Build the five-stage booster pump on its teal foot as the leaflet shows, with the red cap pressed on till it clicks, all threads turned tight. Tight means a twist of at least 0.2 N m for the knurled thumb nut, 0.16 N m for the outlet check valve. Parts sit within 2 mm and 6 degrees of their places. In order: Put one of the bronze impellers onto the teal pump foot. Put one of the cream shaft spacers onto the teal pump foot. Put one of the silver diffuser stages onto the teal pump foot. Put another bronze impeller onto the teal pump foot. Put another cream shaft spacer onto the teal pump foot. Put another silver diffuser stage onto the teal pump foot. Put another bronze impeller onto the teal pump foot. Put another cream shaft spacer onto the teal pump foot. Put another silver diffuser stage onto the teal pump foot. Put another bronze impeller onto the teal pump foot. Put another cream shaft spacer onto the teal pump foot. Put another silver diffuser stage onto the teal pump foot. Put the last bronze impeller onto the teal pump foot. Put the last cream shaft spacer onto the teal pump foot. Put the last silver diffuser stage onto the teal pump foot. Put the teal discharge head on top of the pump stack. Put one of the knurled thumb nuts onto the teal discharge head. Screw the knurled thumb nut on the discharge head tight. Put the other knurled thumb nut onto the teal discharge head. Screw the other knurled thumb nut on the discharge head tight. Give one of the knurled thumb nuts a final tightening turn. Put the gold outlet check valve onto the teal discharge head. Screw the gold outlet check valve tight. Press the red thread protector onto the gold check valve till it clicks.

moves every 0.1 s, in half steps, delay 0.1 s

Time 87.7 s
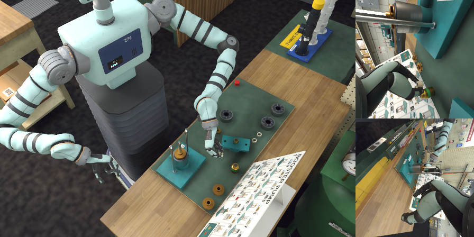C553 R424744368525582448591500542032t512508604i512570606m505537562e325717403 L525765400560575471544500590005t513474604i513449605m506463555e538712499

L454412475500508500500e503452464
L454412475500508500500e500452465
L453414477500508500500
L455414478500508500500
L455412478499508502500
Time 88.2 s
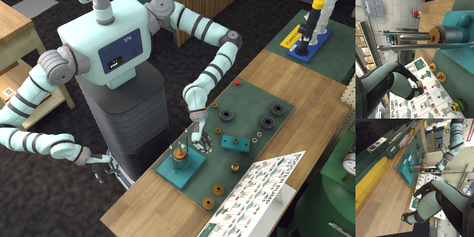C553 R424744368525582448591500542032t512508604i512570606m505537562e325716403 L511739392558574466551500586005t513474604i513449605m506462553e538698489

L451414480501508503500
L444420485502508501500
L435444503500508500500
L426480530500508500500
L426512547500510500500
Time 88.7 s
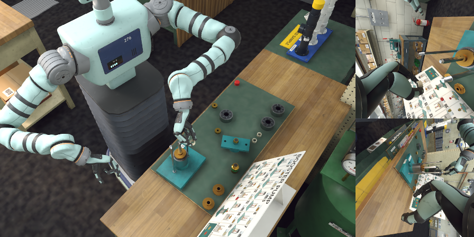C553 R424744367525582448591500542032t512508604i512570606m505537562e325716403 L495721389554575462557500582005t513474604i513449605m506462553e535686480

L434530552499508502500
L459532538499506502500
L493526512
L509518496
hold
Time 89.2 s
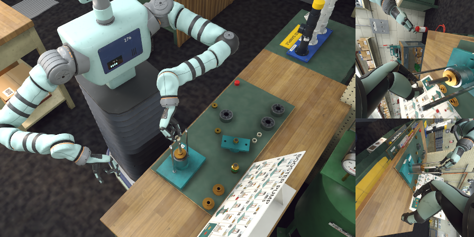C553 R424744368525582448591500542032t512508604i512570606m505537562e325716403 L485728397552575459562500579005t513474604i513449605m506462553e534692479

hold
L501496503
hold
hold
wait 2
L501504503497500501500
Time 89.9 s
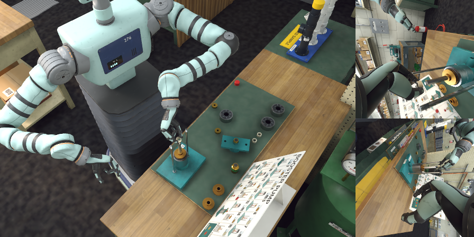C553 R424744368525582448591500542032t512508604i512570606m505537562e325716403 L485729397552575459562500579005t513474604i513449605m506462553e534692480

L501512503495500501500
L501516503496500502500
L501516503
L501520503e499510502
L501526503e497514501
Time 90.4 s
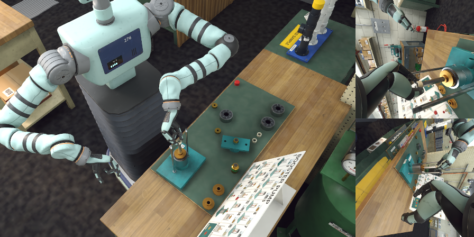C553 R424744368525582448591500542032t512508604i512570606m505537562e325716403 L485733396551575458562503579005t513474604i513449605m506462553e534696481

L500542504t503486496m500500499e495528504
L501552503
L501550503
L498542503
L500528504t501487496i502513496
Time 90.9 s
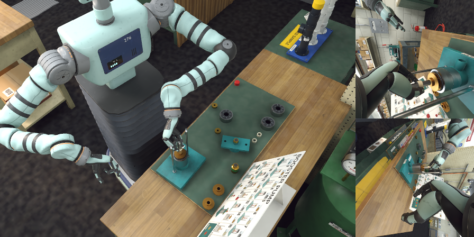C553 R424744368525582448591500542032t512508604i512570606m505537562e325716403 L485745396551575458562502579006t514474604i513449605m506462552e532703482

L501516503i502512496
Lt501488496
Lt501490497i502510496
L501498503i501509497
Lt501491497
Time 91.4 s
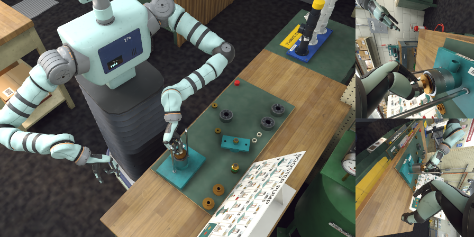C553 R424744368525582448591500542032t512508604i512570606m505537562e325716403 L485749396551575458562503579006t513474604i513449605m506462552e531707482

Lt502488496i502512496
Lt502486496i502514495
hold
Lt502485495i502515494
Lt502489497i502511496
L500498504t501496499i501504499
L497496505t500501500i500499500
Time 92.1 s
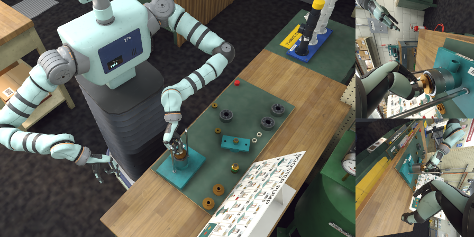C553 R424744368525582448591500542032t512508604i512570606m505537562e325716403 L485749396551575458562502579006t513474604i513449605m506462552e531707482

L492492509t500501500i500499500
L485488517t500502500i500498500
L476480532t500502500i500498500
L477476547t500506500i500494500m500500502
L509492559t500511500i500488500m500501506
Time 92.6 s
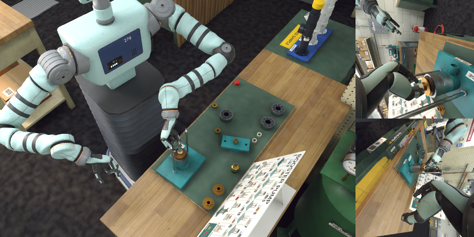C553 R424744368525582448591500542032t512508604i512570606m505537562e325716403 L482747400551575458562503579009t513476604i513446605m506462552e532707483

L549514566501498498500t500514500i500486500m500501507e537498566
L567524570t500510500m500501506e541492583
L570528570501496498500m500500504e537492590
L568526569m500500503e531490593
L568526569e525484594
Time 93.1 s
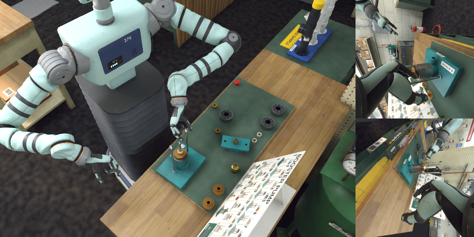C553 R424744368525582448591500542032t512508604i512570606m505537562e325716403 L493751417552574458561502579030t513490604i513431605m506464560e540706501

L569526567501498498500
L569526567
L569526567500498500500
L568526569502496501500
L568526569503496499500
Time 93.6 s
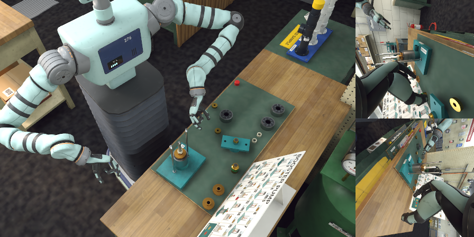C553 R424744368525582448591500542032t512508604i512570606m505537562e325717403 L512758435553574459560501580031t513491604i513431605m506464562e545701527

L569526567
L568526566501498498500
L564524564
L551518551e489478542
L536512538
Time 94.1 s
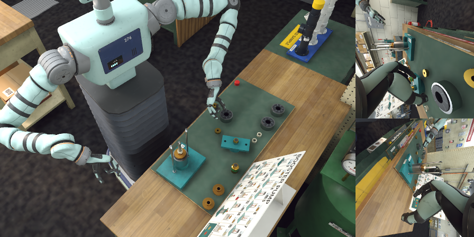C553 R424744368525582448591500542032t512508604i512570606m505537562e325717403 L531766453554574461558500582031t513491604i513431605m506464562e542694548

L518506520501498498500
L506500506
hold
hold
hold
hold
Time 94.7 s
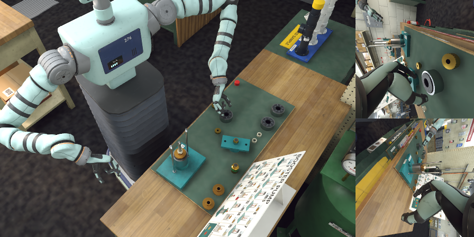C553 R424744368525582448591500542032t512508604i512570606m505537562e325717403 L536768458555574462557499582031t513491604i513431605m506464562e541692551

hold
L498498499
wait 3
Lt500505500i500495500
Lt500510500i500489500
hold
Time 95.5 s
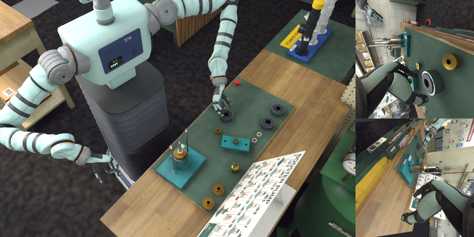C553 R424744368525582448591500542032t512508604i512570606m505537562e325717403 L536768458555574462557499582035t513493604i513428605m506464562e541692551

hold
hold
hold
L497504501
L496516500499500502500
L496524500
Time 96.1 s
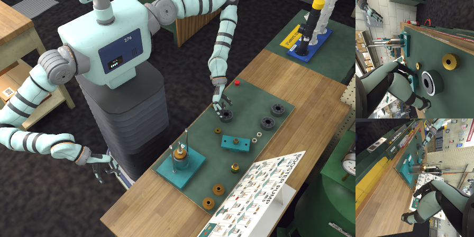C553 R424744368525582448591500542032t512508604i512570606m505537562e325717403 L536769458555574462557499582047t513501604i513420605m506464562e541693551

L496522500
L497518501
L497516501
L498512503
L499504502
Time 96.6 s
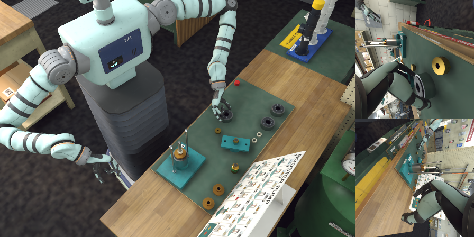C553 R424744368525582448591500542032t512508604i512570606m505537562e325717403 L535775458555575462557500582047t513501604i513420605m506464562e540699550

hold
L499498502
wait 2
Lt500496500i500503500
L500498504t500494500i500505500
Lt500494500i500505500
Lt500495500i500505500
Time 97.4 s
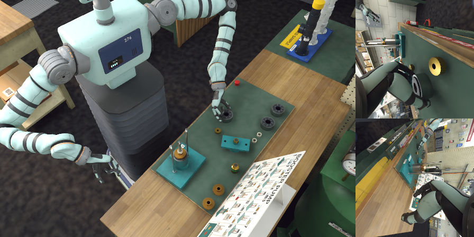C553 R424744368525582448591500542032t512508604i512570606m505537562e325717403 L536776458555575462557500582042t513498604i513423605m506464562e540699551

Lt500495500i500505500
Lt500499500i500501500
L499496502t500492500i500509500m500500499
Lt501482499i501519499m500500497
Lt502474497i502526497
L499494502t501475497m500500497
L499478502t501474496i502525496m500500497
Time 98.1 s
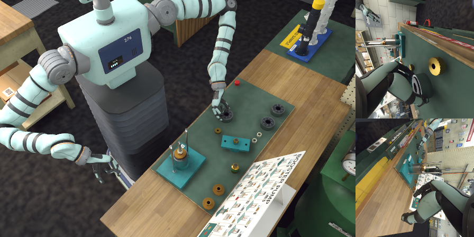C553 R424744368525582448591500542032t512508604i512570606m505537562e325717403 L536776458555575462557500582035t513493605i513428605m506464560e540699551

L496458500
L479440488m500500497
L457428474
L439434461
L424444452498502499500m500500498
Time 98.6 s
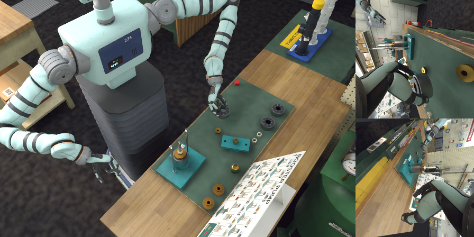C553 R424744368524582448591500542032t512508604i512570606m505537562e325717403 L529762454555575462557500582034t513493605i514428606m506464555e542692549

L417448448e517516433
L417450448500502500500e515520420
L419450449m500499499e512522414
L419450449499502502500e505524405
L417450448e498522394
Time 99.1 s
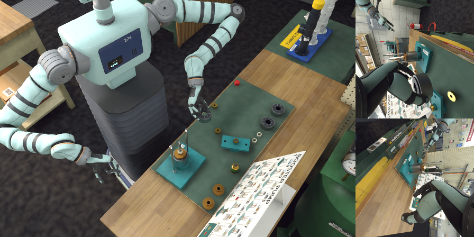C553 R424744368524582448591500542032t512508604i512570606m505537562e326717403 L507749440554574461558500581034t513493605i514428606m506463553e546696530

L417450448500502500500
L419448449
L419448449498502499500
L418446451
L421444453500502500500e457480388
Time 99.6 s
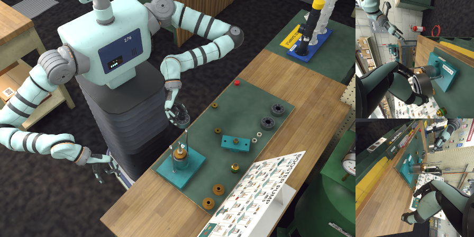C553 R424744368524582448591500542032t512508604i512570606m505537562e325716403 L485736425554574460559500580035t513493605i514428606m506463553e541701499

L425438453499504502500e454466401
L437434453
L475448443
L518470434500502500500
L549492441
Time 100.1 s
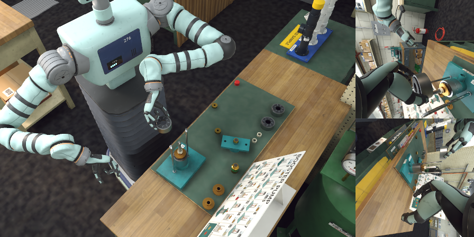C553 R423744367525582448591500542032t512508604i512570606m505537562e325716403 L471722409553575460561500579035t513493605i514428606m506463553e530693475

L564508452497502501500
L556514464
L540512475
L521506489
hold
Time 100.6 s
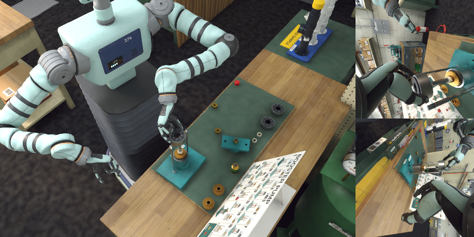C553 R424744368525582448591500542032t512508604i512570606m505537562e325717403 L483725398552575459562500579035t513493605i514428606m506463553e533694479

hold
L502498504t502474496
hold
hold
hold
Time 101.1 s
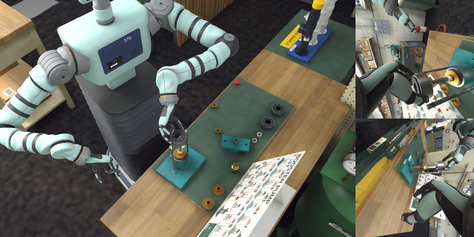C553 R424744368525582448591500542032t512508604i512570606m505537562e325716403 L484725398552575459562501579035t513493605i514428606m506463553e533694479

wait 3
L500496504
hold
hold
L501504503499500495500
L502512501498500492500
L502516501499500495500
L501518503
